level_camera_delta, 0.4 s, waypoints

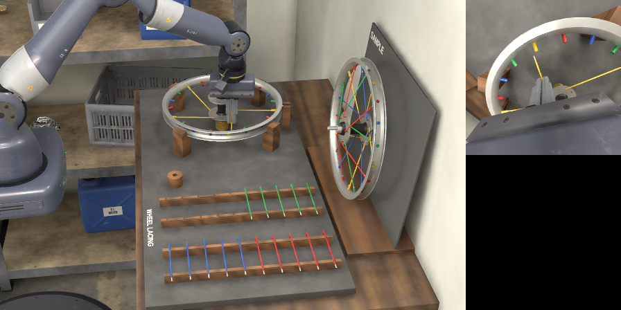R -5 942 1569, -1 100 2, -100 -1 2, 1. Base. Camera 1036, 0 56 83, 100 0 0

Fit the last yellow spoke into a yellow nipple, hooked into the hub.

R494503495498500501499 B500501500
